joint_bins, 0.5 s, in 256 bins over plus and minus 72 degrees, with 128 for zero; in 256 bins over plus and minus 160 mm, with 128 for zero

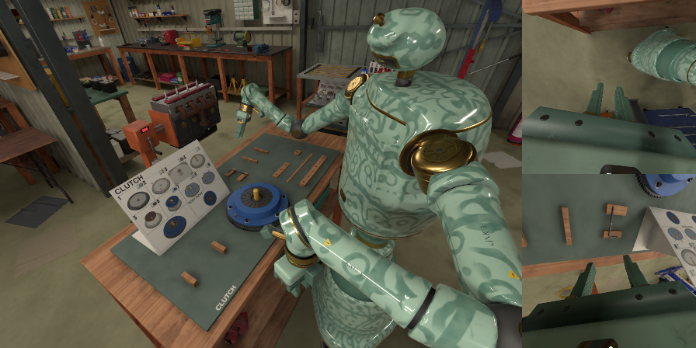R joints 45 23 22 79 86 -146 -125, 542 -448 198, 35 25 -90, 19 92 33, 50. L joints 64 78 -62 127 121 -113 32, 347 349 208, 0 0 -100, -79 -62 0, 21. Torso joints 419. Base. Camera 399 642 750, 4 -80 -59, -100 0 -7

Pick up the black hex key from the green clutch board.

125 155 80 121 151 179 138 117 128 128 128 128 128 128 128 49 128 128 128 128
